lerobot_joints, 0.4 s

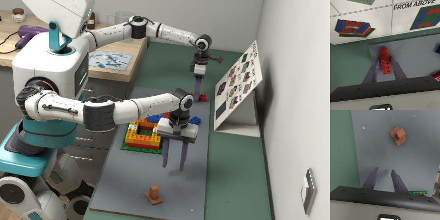R joints 111 36 -111 87 -73 83 -34, 516 -205 60, 0 0 -100, -99 17 0, 48. L joints 101 43 -108 58 -78 86 12, 581 388 28, 0 0 -100, -3 -100 0, 43. Torso joints 288. Base. Camera 517 -1508 1024, -3 87 -50, 99 9 9
{"right_j1.pos": 110.8, "right_j2.pos": 36.1, "right_j3.pos": -110.6, "right_j4.pos": 86.9, "right_j5.pos": -73.0, "right_j6.pos": 83.3, "right_j7.pos": -33.7, "right_grip.pos": 38, "left_j1.pos": 101.3, "left_j2.pos": 43.1, "left_j3.pos": -107.6, "left_j4.pos": 58.3, "left_j5.pos": -77.8, "left_j6.pos": 86.2, "left_j7.pos": 11.7, "left_grip.pos": 34, "t1.pos": 288.0, "forward.pos": 0.0, "left.pos": 0.0, "turn_left.pos": 0.0}

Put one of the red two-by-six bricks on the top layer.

{"right_j1.pos": 110.8, "right_j2.pos": 36.1, "right_j3.pos": -110.6, "right_j4.pos": 86.9, "right_j5.pos": -73.0, "right_j6.pos": 83.3, "right_j7.pos": -33.7, "right_grip.pos": 38, "left_j1.pos": 101.2, "left_j2.pos": 43.0, "left_j3.pos": -107.6, "left_j4.pos": 58.3, "left_j5.pos": -77.8, "left_j6.pos": 86.1, "left_j7.pos": 11.7, "left_grip.pos": 3, "t1.pos": 288.0, "forward.pos": 0.1, "left.pos": 0.0, "turn_left.pos": 0.0}
